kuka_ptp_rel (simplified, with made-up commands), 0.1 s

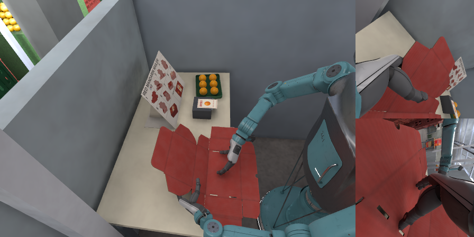R joints 44 33 -64 104 35 -40 -36, 505 -48 12, 61 1 -79, 3 100 3, 96, tips 13 -13 123, 18 107 124, 4 106 125. L joints 41 14 -12 58 90 -52 32, 642 114 99, 4 -100 0, -90 -4 43, 68, tips 15 -6 125, 21 -88 126, 4 -89 125. Torso joints 278. Base. Camera 543 503 952, 18 -65 -74, -98 -16 -10

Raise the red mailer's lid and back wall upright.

R: GRIP(89.5)
L: PTP_REL {A1 -2.92, A2 1.21, A3 0.62, A4 5.97, A5 0.11, A6 0.04, A7 -0.71}
L: GRIP(67.5)
